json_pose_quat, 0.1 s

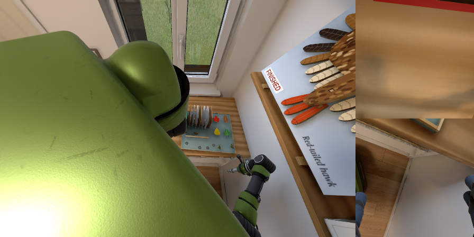R 511 2 829, 26 14 -96, 97 -4 25, 126, tips 0 -75 146, 12 74 147, -12 74 147. L 75 729 810, -1 1 -100, -92 40 2, 126, tips 0 95 132, 12 -91 135, -12 -91 135. Base. Head 64 59. Camera 61 64 1722, 22 46 -86, 90 -43 0
{"right": {"position": [0.511, 0.002, 0.829], "rotation": [0.041, 0.707, 0.692, 0.141], "gripper": 0.126, "thumb": [0.000, -0.075, 0.146], "index": [0.012, 0.074, 0.147], "middle": [-0.012, 0.074, 0.147]}, "left": {"position": [0.075, 0.729, 0.810], "rotation": [0.001, 0.548, -0.837, -0.009], "gripper": 0.126, "thumb": [0.000, 0.095, 0.132], "index": [0.012, -0.091, 0.135], "middle": [-0.012, -0.091, 0.135]}, "base": [0.000, 0.000, 0.000], "head": [1.123, 1.031]}

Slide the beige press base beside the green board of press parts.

{"left": {"position": [0.102, 0.704, 0.807], "rotation": [0.003, 0.554, -0.833, -0.003], "thumb": [0.000, 0.084, 0.139], "index": [0.012, -0.086, 0.138], "middle": [-0.012, -0.087, 0.138]}, "base": [0.000, 0.000, 0.001]}
